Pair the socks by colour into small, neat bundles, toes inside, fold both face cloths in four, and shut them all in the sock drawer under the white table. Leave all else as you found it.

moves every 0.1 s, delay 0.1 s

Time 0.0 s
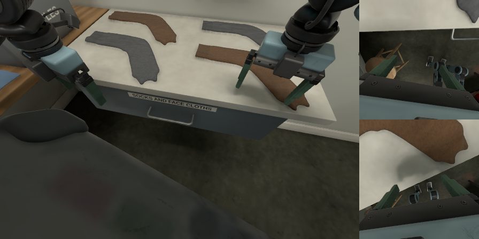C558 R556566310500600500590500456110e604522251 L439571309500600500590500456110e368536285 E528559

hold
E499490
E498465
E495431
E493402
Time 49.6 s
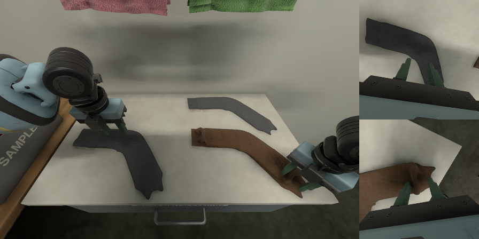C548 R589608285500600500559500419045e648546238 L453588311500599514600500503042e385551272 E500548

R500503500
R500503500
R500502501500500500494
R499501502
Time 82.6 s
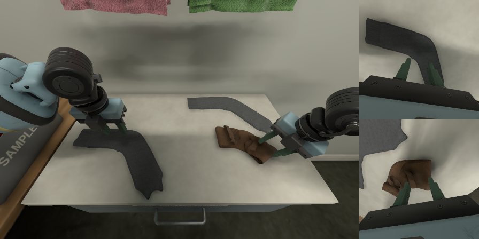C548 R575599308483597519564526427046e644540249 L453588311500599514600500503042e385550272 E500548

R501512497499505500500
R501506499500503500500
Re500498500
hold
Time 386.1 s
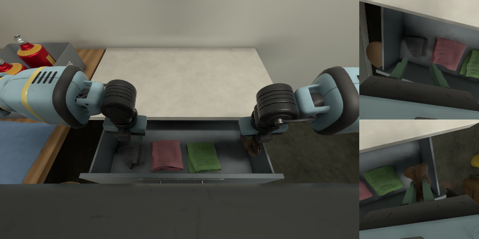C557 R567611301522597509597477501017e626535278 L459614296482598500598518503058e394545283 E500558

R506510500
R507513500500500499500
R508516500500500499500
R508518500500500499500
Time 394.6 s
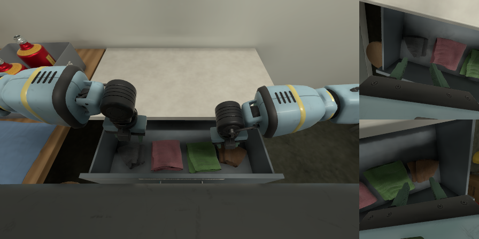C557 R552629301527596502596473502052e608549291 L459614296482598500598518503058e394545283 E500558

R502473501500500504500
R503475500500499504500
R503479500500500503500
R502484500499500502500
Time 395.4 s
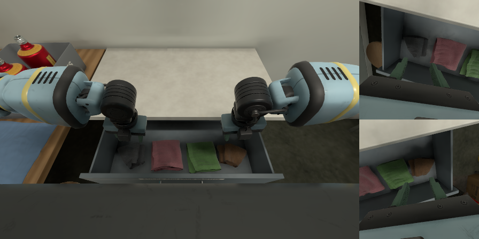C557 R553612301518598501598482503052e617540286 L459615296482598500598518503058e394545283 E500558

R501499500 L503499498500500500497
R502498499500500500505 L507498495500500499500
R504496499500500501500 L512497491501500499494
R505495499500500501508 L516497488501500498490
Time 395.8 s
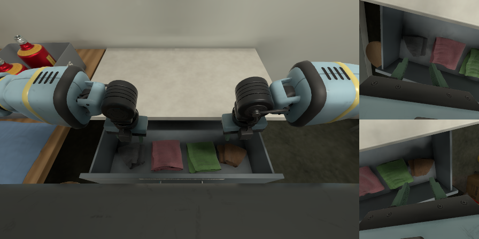C557 R554611301518598501598482503053e617540286 L461614295483599500599517503055e395545284 E500558

R507493499501500501500 L519497485502500498500
R508492499501500501505 L521497483502500498493
R509492498501500502500 L523497481502500497500
R509493498500500502504 L523498481501500497494
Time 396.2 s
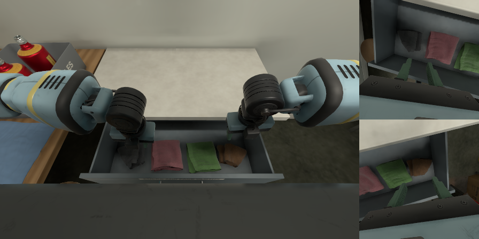C557 R557609300516599502599484503066e621538283 L469613289486599503599514503038e400546287 E500558

R509492498500500501500 L522499481501500497500
R509492499501500501505 L521499481502500497494
R510492499501500502500 L521500481502500497500
R510493498501500502506 L522500480502500497492e524503508
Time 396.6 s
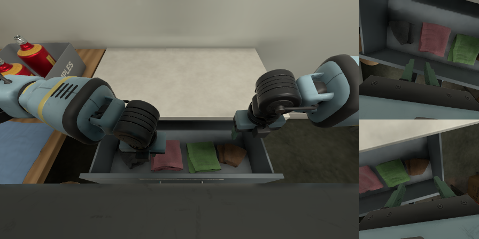C557 R561605300514599503599486502075e626537279 L479612281490599505599510503026e408549290 E500558

R510493498 L523501478502500498500
R511492499501500501505 L523502477503500499493
R511492499501500502500 L523503474503500499500
R512492498501500502506 L523504474503501499496
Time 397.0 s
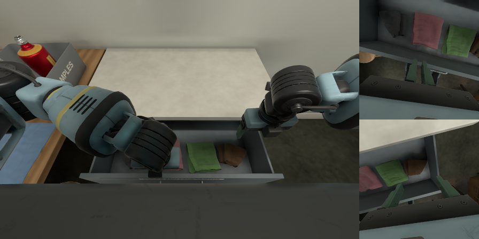C557 R565602299511599505599489502086e631536273 L488612272493599509600506504011e420551294 E500558

R512493498501500502500 L522506476503501498500
R510494498501500502504 L519507480504500498495
R508495499501500502500 L513509486504500499500
R507496499501500501500 L508511493504500499500
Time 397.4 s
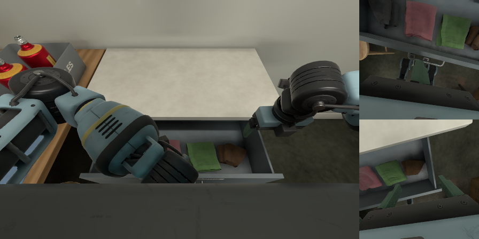C557 R570599298508599506600492502096e636535267 L498615262496599514600504503000e435556296 E500558

R506497500501500501500 L504518498504500500500
R505497500500500501504 L502525500504500500500e508510498
R504498500e502497496 L501527501504500500500
R502499500 L501525500503500500500
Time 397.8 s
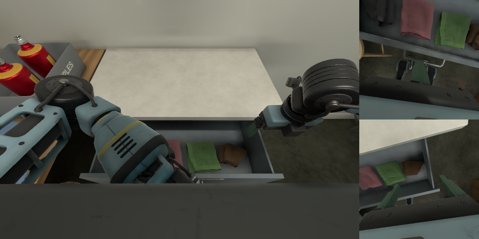C557 R573597298506600507600494502100e639535263 L500622260496598520600504504000e441560296 E500558

R501500500500500501500 L501520500503500500500
L500513501
L500507500
hold
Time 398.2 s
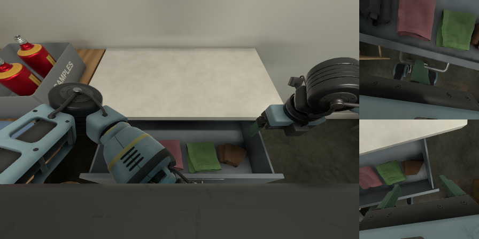C557 R573597298505600507600495502100e639535261 L501631260496597524600504504000e443565294 E500558

hold
hold
L500500503501500500500
L500502505
L500503507501500500500
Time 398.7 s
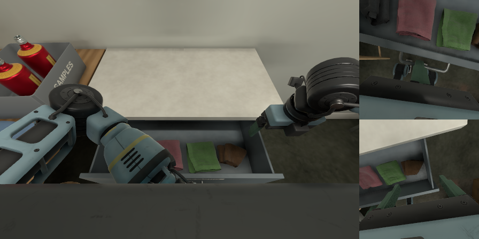C557 R573597298505600507600495502100e639535262 L501631260496597524600503504000e443565294 E500558

L500503508502500500500
L499502508
L499501508502500500500
L500501510503500500500
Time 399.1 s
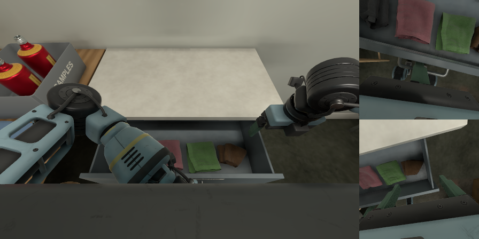C557 R573597298505600507600495502100e639535262 L501633263496596526600503504000e442565294 E500558

L500501513504500500500
R500500501 L500501518504499500500
L499501521505499500500
L499501523505499500500e497490503
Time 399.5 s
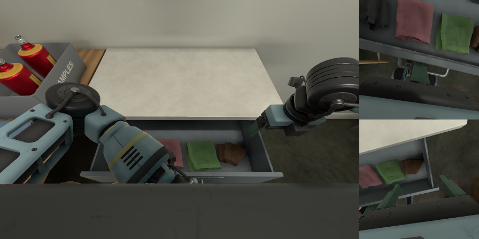C557 R573597298505600507600495502100e639535262 L501633266496596528600503503000e441564295 E500558

L499500524505499500500e497490503
L499500526506499500500
L499500528507499500500
L499500530508499501500
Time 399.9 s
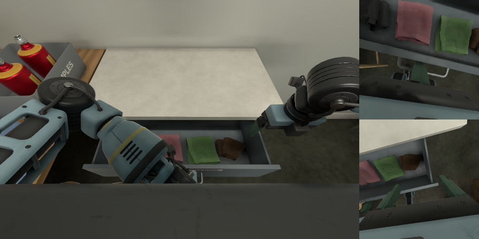C557 R573597298505600507600495502100e639535262 L500633272496595532600503503000e440561296 E500558

L499500531508499501500
L499499531507499500500
L498499532507499500500e496490502
L498499532508499500500e497489502
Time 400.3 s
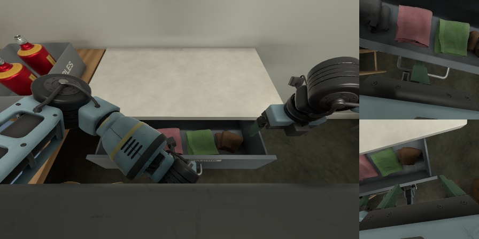C557 R573597298505600507600495502100e639535262 L500633281496592538600503503000e438559296 E500558

L498499531508499500500
L498498531508499500500
L498498531508499501500
L498498531508499501500
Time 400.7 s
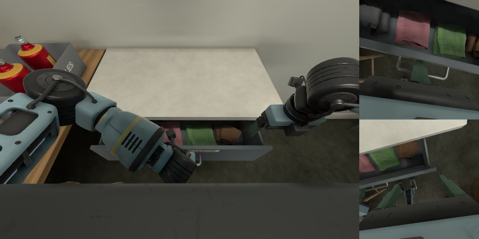C557 R573597298505600507600495502100e639535262 L500634290496589545600502503000e436557297 E500558

L498498531507499501500e498493502
L498497530507499500500e499491502
L498497530508498500500
L497497529508498500500
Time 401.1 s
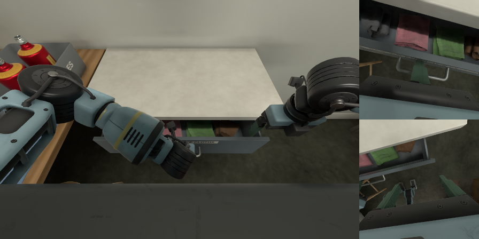C557 R573597298505600507600495502100e639535262 L500633299496586551600503503000e436555297 E500558

L497497527507499501500
L497497525506499501500
L497497524506499500500
L497497522506499500500
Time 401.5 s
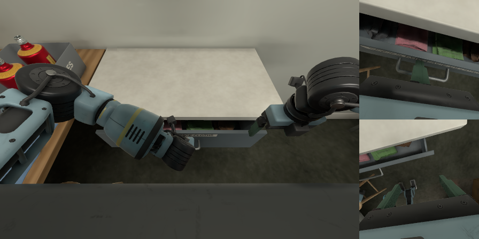C557 R573597298505600507600495502100e639535262 L500634307496583555600503503000e435554297 E500558

L497496520506498501500
L497496516
hold
hold
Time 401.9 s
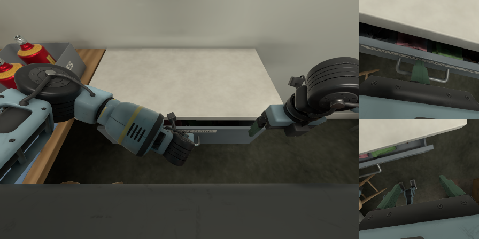C557 R573597298505600507600495502100e639535262 L500634311496581558600503504000e435554297 E500558

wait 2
L497497511
L497497514e500494501
L497497516
L497497516
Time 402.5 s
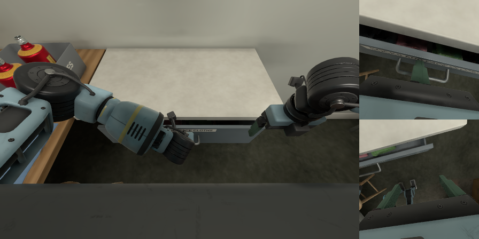C557 R573597298505600507600495502100e639535262 L500634312496581558600503504000e435554297 E500558

L497497515
L497497515
L497497515
L497497515503499500500
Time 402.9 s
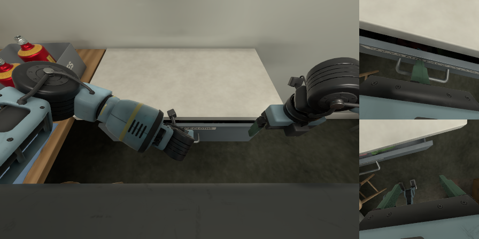C557 R573597298505600507600495502100e639535262 L500634315496581558600503504000e435553297 E500558

L497497515
L497497515
L497497515
L497497515
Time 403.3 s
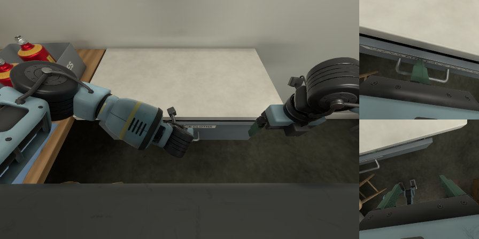C557 R573597298505600507600495502100e639535262 L500634317496581558600502503000e434553297 E500558

L497497515
L497497515
L497497516
L497497516
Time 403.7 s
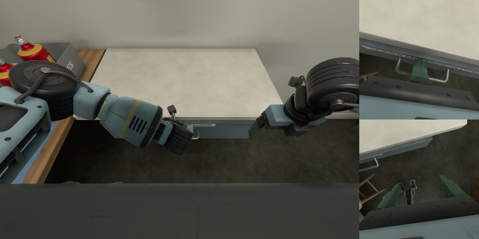C557 R573597298505600507600495502100e639535262 L500634319496581558600502503000e434553297 E500558

L497497515
L497497515
L497497515e501495501
L497497515
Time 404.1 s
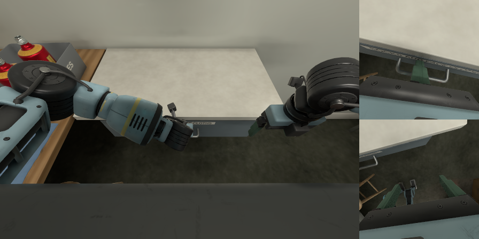C557 R573597298505600507600495502100e639535262 L500634322496581558600502503000e434553297 E500558

L497497515
L497496515
L497496517
L500501501500500500500
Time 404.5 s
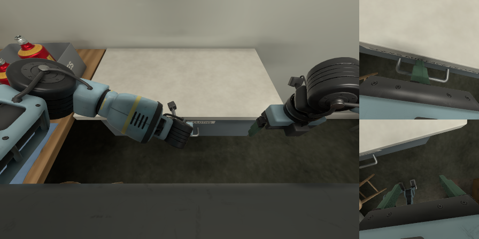C557 R573597298505600507600495502100e639535262 L500634323496582558600503503000e434552298 E500558

hold
hold
hold
hold
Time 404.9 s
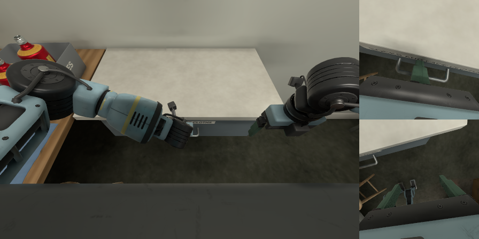C557 R573597298505600507600495502100e639535262 L500634322496582557600502503000e434552297 E500558

hold
L500498498500500500510
L500496493500499500500
L499493485499499500500e502495501
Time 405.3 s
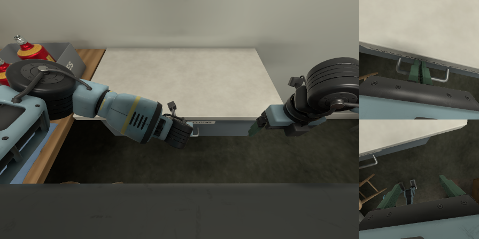C557 R573597298505600507600495502100e639535261 L500633321496582557600503503010e434552297 E500558

L498491480498499500514
L496487477495499501500
L492483477492499501516
L488481477491499501500
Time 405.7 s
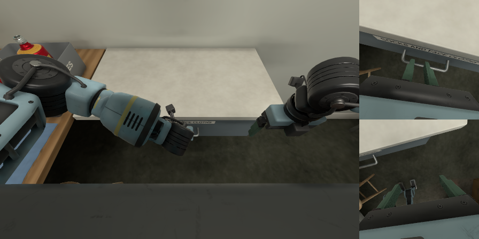C557 R573597298505600507600495502100e639534261 L498628313495585553600503505031e433550297 E500558

L483482478491499501517e483484499
L480481480491499501500e479482498
L477481482490499501517e476484496
L476481484490500501500e473483495
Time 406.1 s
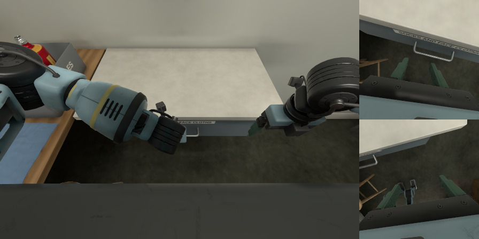C557 R573597298505600507600495502100e639535261 L491620303493591541600505506061e425544297 E500558

L476481486490500501509
L476482489491500501500
L475484491492499501507
L474484492493499501500
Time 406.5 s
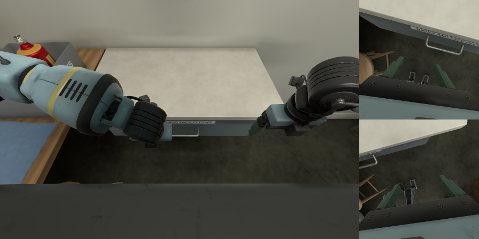C557 R573596298505600507600495502100e639534261 L480612297492596528600507505084e413536293 E500558

L473484492493500501508
L472484494493500501500e471486484
L471485495493500502505
L474487496494500501500
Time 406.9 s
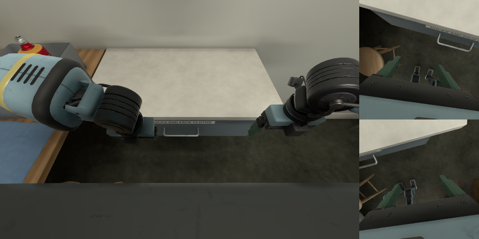C557 R573598299505600507600495502100e639535262 L468606295491598518600509505097e400533287 E500558

L477491497494500501500
L482492499496500501500
L488494499498499501500
L494497500
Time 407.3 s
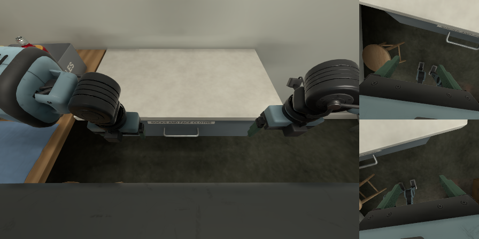C557 R573598298505600507600495502100e639535262 L459602293490599511599510504098e391530280 E500558

L498499500499500500503
hold
hold
hold
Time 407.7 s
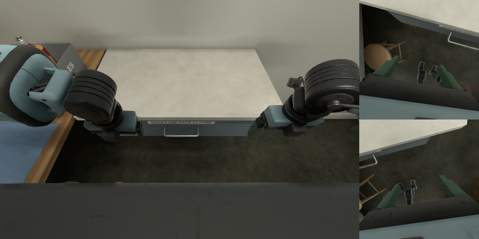C557 R573598298505600507600495502100e639535262 L458602293490599510599510504101e389530279 E500558

hold
hold
hold
hold
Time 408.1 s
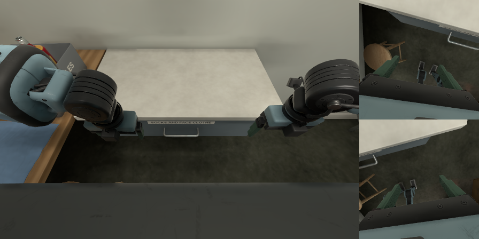C557 R573598298505600507600495502100e639535262 L458602293489599510599510504101e389530279 E500558

hold
hold
hold
hold
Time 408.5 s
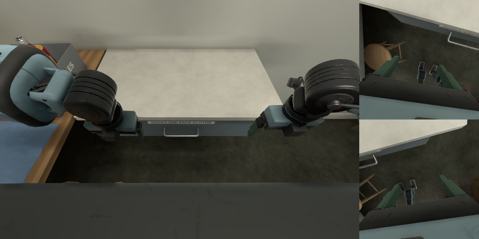C557 R573598298505600507600495502100e639535262 L458602293489599510599510504101e389530279 E500558

done
